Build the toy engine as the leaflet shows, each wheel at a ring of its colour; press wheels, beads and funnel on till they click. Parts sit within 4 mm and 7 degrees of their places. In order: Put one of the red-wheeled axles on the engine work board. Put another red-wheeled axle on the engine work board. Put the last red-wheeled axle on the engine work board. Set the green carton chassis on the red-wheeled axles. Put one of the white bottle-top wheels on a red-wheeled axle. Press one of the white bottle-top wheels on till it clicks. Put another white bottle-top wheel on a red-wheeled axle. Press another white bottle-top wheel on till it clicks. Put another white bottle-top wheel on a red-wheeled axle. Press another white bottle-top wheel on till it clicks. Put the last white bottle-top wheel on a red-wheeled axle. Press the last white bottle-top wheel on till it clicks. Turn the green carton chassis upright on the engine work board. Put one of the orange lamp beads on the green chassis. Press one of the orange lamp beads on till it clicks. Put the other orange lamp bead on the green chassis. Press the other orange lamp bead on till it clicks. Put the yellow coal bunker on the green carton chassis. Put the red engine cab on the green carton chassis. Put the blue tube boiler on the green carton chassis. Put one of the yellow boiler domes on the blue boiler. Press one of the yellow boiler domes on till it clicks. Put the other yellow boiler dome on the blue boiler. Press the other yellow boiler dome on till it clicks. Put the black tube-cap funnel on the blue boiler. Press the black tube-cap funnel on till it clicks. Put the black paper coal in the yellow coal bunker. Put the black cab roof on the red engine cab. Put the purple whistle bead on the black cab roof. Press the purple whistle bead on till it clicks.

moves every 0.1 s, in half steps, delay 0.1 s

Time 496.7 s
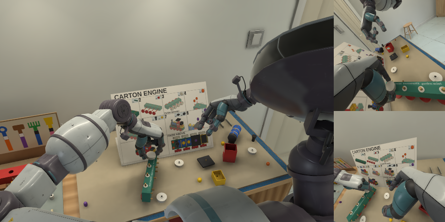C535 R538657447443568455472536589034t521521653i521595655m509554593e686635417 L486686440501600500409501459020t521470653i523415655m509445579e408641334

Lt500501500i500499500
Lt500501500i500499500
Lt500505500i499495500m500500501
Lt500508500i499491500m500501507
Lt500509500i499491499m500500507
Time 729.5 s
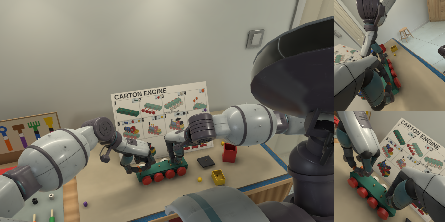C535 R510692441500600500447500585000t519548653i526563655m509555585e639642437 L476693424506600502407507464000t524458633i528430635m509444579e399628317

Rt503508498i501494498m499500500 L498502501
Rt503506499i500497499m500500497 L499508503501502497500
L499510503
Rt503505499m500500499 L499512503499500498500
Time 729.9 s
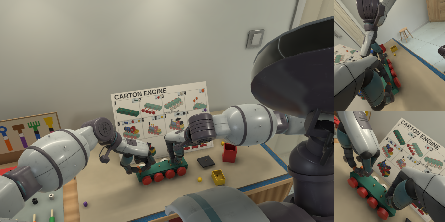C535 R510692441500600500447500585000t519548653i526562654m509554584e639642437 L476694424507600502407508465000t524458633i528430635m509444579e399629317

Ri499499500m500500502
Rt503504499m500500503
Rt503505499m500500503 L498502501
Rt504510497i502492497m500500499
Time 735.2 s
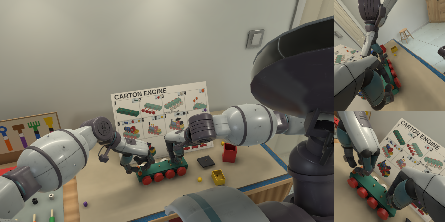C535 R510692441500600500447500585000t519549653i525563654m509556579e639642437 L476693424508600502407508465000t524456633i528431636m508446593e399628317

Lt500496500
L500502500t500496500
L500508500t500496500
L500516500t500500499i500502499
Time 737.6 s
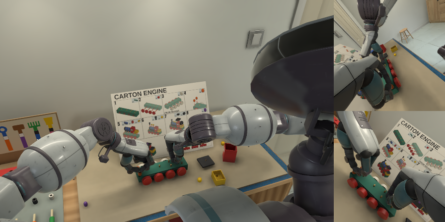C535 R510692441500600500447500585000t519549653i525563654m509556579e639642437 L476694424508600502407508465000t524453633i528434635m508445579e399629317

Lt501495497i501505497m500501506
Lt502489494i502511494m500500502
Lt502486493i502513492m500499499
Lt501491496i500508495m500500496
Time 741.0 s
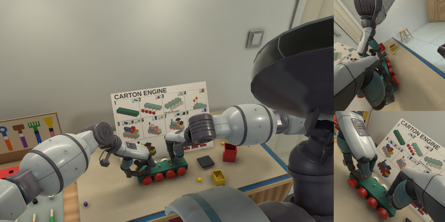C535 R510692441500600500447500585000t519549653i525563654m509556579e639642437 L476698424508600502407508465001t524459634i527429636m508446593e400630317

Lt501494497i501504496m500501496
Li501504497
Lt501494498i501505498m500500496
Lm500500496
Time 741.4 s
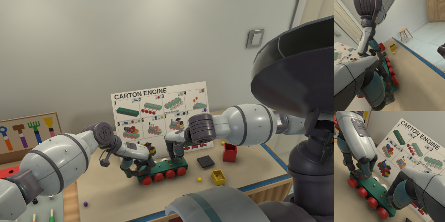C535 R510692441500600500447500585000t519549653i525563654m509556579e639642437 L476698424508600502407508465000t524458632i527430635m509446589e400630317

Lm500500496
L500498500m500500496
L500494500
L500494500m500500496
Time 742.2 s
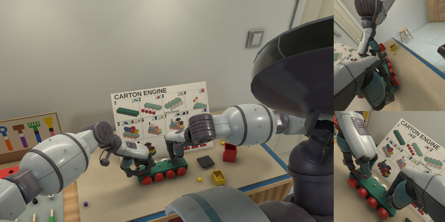C535 R510692441500600500447500585000t519549653i525563654m509556579e639642437 L476697424508600502407508465000t524457633i527430635m509446580e400630317

Lm500499499
L500502500
L500504500
Rt503503500i500498500m500501499 L500506500
Rt503504499i500497499m500500502
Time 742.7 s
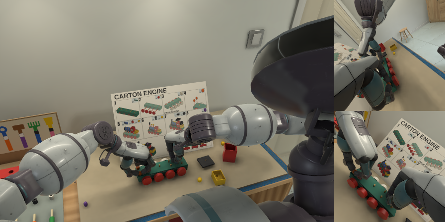C535 R510692441499600500447499585000t519549653i525563654m509556579e639642437 L476697424508600502407508465000t524457633i527430635m509444579e400630317

Rt503508498i501494498m500499503
Rt504510497i502492497m500499502
hold
Ri501492497m500501498 Lt500497499i500503498
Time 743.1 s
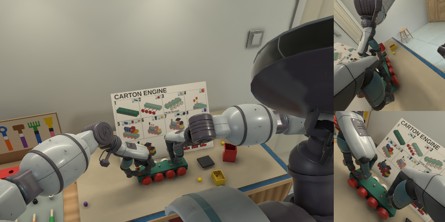C535 R510692441500600500447500585000t519549653i525563655m509555581e639642437 L476698424508600502407508465000t524457633i527430635m509444579e400630317

Lt500499500i500501500
Lt500501500i500499500
Li500499500
Lt500501500
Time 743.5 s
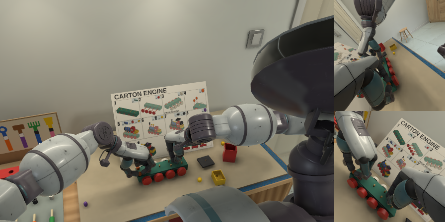C535 R510692441500600500447500585000t519550653i525563654m509556579e639642437 L476698424508600502407508465001t524458633i527429636m509444579e400630317

Lt500501500i500499500
Lt500505499i499495499
Lt500507500i499491499m500501506
Lt500504500i499494500m500500507
Lt500500501m500500507
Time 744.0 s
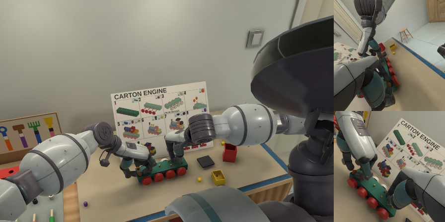C535 R510692441500600500447500585000t519549653i525563654m509556579e639642437 L476698424508600502407508465010t524464633i526422635m509445582e400630317

L499494503m500500507e498492501
L499482503m500501506e498486504
L496478509m500501505
L492486523m500500503
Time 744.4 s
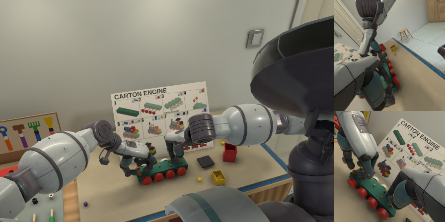C535 R510692441500600500447500585000t519550653i525563654m509556579e639642437 L476695425508600502407508465009t524463634i526421636m509446591e399629317

L488494532
L488500532
L491502524
hold
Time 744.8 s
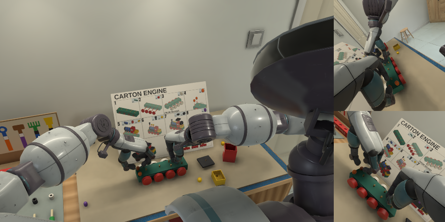C535 R510692441500600500447500585000t519549653i525563654m509556579e639642437 L474694431508600502407508465009t524463634i526421636m509445592e401630322

L499500503
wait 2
L500500500
hold
L498506501
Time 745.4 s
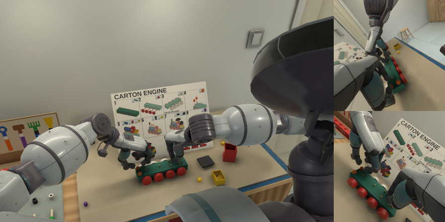C535 R510692441500600500447500585000t519549653i525563654m509556579e639642437 L473694431508600502407508465009t524463634i526421636m509445592e401630322

L498514501
L500518500
L501518502
L500512500
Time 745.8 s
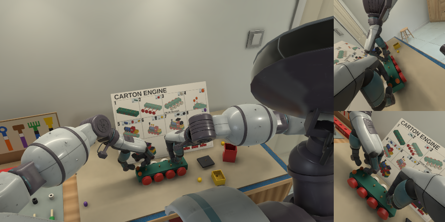C535 R510692441500600500447500585000t519549653i525563654m509556579e639642437 L473697431508600502407508465009t524463634i526421636m509445592e401631322

hold
L500500500
hold
Lt500499500i500502500
Lt500495500i501505500
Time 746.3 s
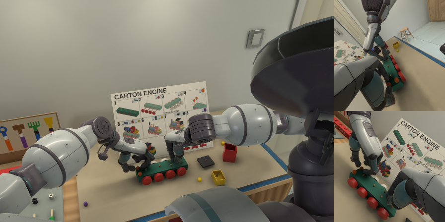C535 R510692441500600500447500585000t519549653i525563654m509556579e639642437 L473698431508600502407508465009t524463634i526421636m509445592e401631322

Li501505500
Li501505500
Lt500497500i500505500
Lt500502500i500505500
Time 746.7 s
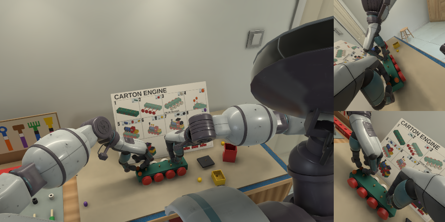C535 R510692441500600500447500585000t519549653i525563654m509556579e639642437 L473698431508600502407508465002t524459634i527426636m509445592e401631322

Li500505500
Lt500499499i500502499
Lt501496498i501503497m500500497
Lt501494497i501504496m500501496
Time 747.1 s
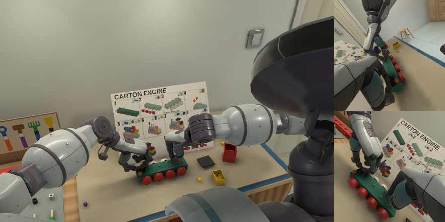C535 R510692441499600500447499585000t519550653i525563654m509556579e639642437 L474698431508600502407508465002t524460634i527429636m509445592e401631322

Li501504497
Lt501495498i501505498m500500496
Lt500495499m500500496
L500496500m500500496
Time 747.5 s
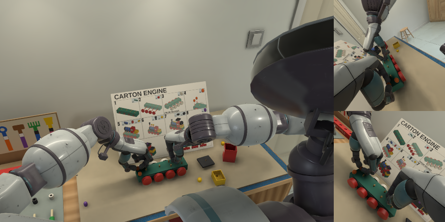C535 R510692441499600500447500585000t519549653i525563654m509556579e639642437 L473698431508600502407508465000t524458632i527430635m509446587e401631322

L500494500m500500496
L500494500t501495498i501505498m500500496
hold
Lt501495498i501506498m500500497
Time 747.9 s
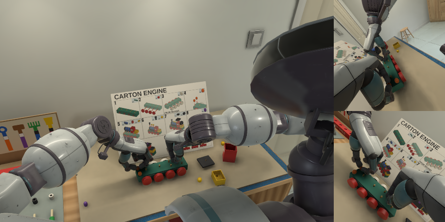C535 R510692441500600500447500585000t519549653i525563654m509556579e639642437 L473697431508600502407508465000t524457633i528430635m509446582e401631322

hold
Lt500497499i500504499m500499498
Lt500499499i500501499m500500501
Lt500501500i500499500
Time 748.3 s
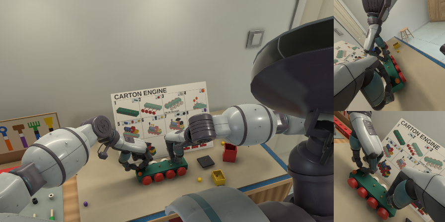C535 R510692441499600500447499585000t519549653i525563654m509556579e639642437 L473697431508600502407508465000t524457633i527430636m509446580e401631322

hold
Li500498500
Lt500502500
Lt500504500i500496500
Lt500507500i499492500m500500504
Li499492500m500500507
Lt500503500m500500508
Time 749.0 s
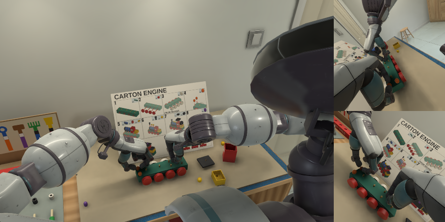C535 R510692441500600500447500585000t519549653i525563654m509556579e639642437 L473697431508600502407508465005t524461633i527426636m509446582e401631322

Lm500500507
Li499499500m500500505
L498498501
L498490501
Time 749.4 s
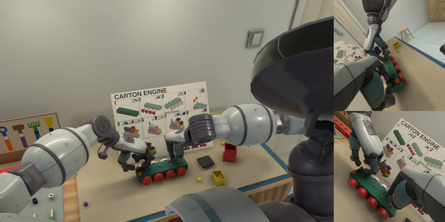C535 R510692441500600500447500585000t519549653i525563654m509556579e639642437 L473697431508600502407508465010t524464633i526420636m509446592e401631322

L500478500e498488501
L501470502e497482502
L501468502
L500480500
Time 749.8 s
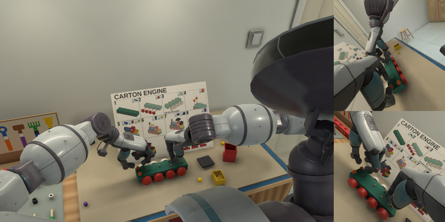C535 R510692441500600500447500585000t519550653i525563654m509556579e639642437 L473692431508600502407508465011t524464633i526420636m509446592e400628322

hold
hold
hold
hold
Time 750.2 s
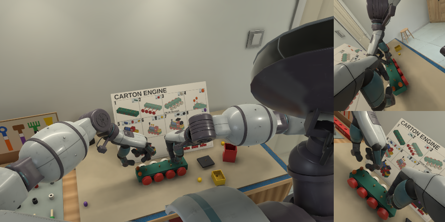C535 R510692441500600500447500585000t519549653i525563654m509556579e639642437 L473690431508600502407508465011t524464633i526420636m509446592e400628322

Lt500501502i500498502m500500501
Lt501508510i500489512m499498514
Lt501525519i502470519m498488538
Lt500539518i502458515m499453556
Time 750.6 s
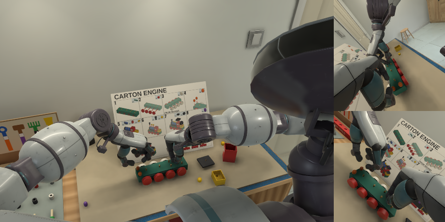C535 R510692441500600500447500585000t519549653i525563654m509556579e639642437 L473690431508600502407508465019t524468639i525412644m508446601e400628322

Lt500540509i506464505m501428546
Lt497526501i507481499m502445524
Lt497512498m502468503
Rt504508497 Lm501487500
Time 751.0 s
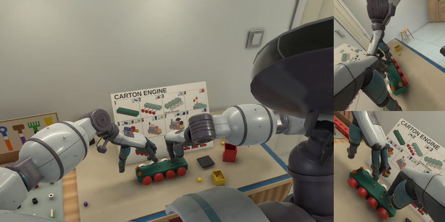C535 R510692441500600500447500585000t519549653i525563654m509556579e639642437 L473690431508600502407508465112t524510653i531372654m508383655e400628322

Ri502493497
Lm500495500
R500498500 L498494501497498499500t500496501i500506501m500506500
R500488500t503508498i501492498 L498484501497494499500t500492502i500509501m500511500
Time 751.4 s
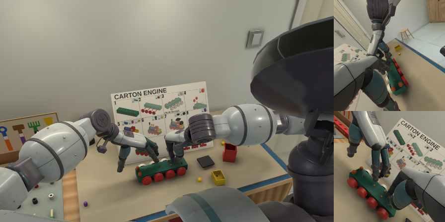C535 R510692442500600500447499585000t519550652i526563654m509556579e639642437 L473690431508600502407508465119t521513652i534371654m509370655e400628322

R506472503499498498500 L498470501498486501500t500489501i500511501m500511500
R520456507500496500500t503508498i500491497e521468504 L502454499498478501500t500489501i500510500m500510500
R541444516498494501500e548458500 L512444498498472501500t500490500i500510500m500510500
R565440525498492501500t503508498i500494498e576454492 L526446497498466501500t500491500i500510500m500511500
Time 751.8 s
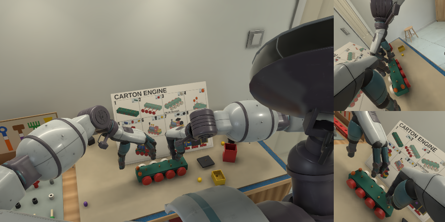C535 R512687442500600500446500584000t519549653i526562655m509556579e641639438 L473684431507600501411507456099t522502654i533383655m509382655e399625320

R581440532498490501500t503506498i501496498m500500499e595456481 L544460496498462501500t500491500i500510500m500511500
R590442536498490501500t503502499i501499499m500500501e604454473 L560478496498462501500t500491500i500508500m500505500
R590442536497488502500t503500500i501501500m500499504e605454466 L576496496498462501500t500492500i500503500m500505500
R590442536497488502500m500499507e602456461 L587512495498460501500t500499500i500502500
